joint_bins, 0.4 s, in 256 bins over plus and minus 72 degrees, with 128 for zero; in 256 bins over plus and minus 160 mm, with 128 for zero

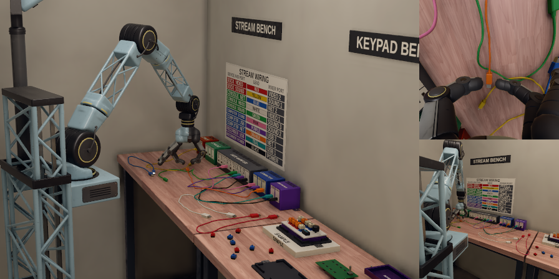R joints -16 37 5 100 -4 43 -125, 704 229 38, 1 1 -100, -85 53 0, 23, tips 0 -24 158, 30 125 157, 0 22 161, -30 125 157. Torso joints 469. Base. Camera -899 -2158 818, 57 79 -23, 81 -58 1

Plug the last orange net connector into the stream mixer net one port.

133 127 132 131 132 123 123 39 128 128 128 128 128 128 128 128 128 128 128 128 128 128 128 128
